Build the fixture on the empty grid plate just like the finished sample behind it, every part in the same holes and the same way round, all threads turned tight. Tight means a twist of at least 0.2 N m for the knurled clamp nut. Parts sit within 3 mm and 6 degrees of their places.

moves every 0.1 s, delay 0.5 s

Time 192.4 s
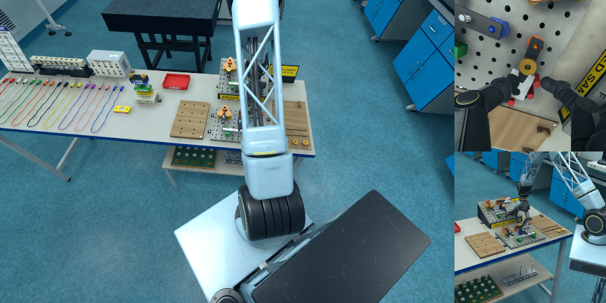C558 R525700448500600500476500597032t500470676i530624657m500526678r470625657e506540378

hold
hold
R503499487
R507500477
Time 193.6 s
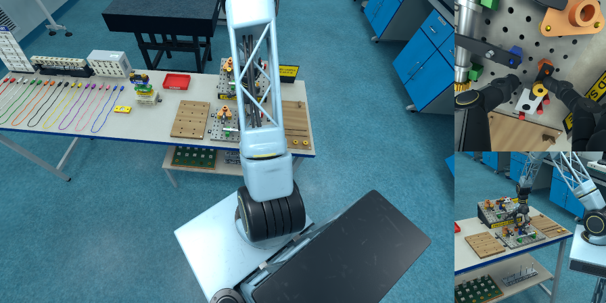C558 R524700442500600501475500597041t500471676i530624657m500535679r470625657e508536375

R480502495500485500500
R492500497500473500500m500501500
R500501500500477500500
hold
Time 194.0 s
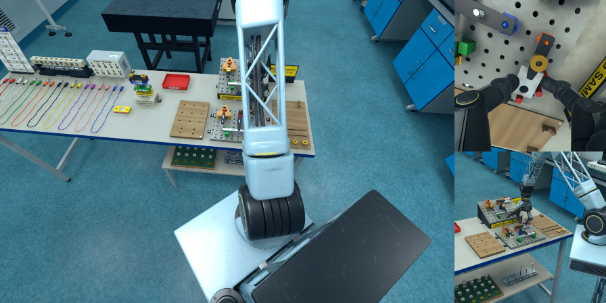C558 R527700446500600500476500597032t500471676i530624657m500526678r470625657e508539378

hold
hold
R501501500
hold
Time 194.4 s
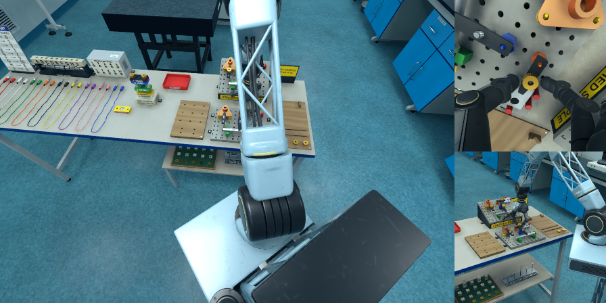C558 R522701445500600500451500587033t500471676i530624657m500527678r470625657e508538377

hold
Rt500503500m500497500
Rt500505500m500495500
hold
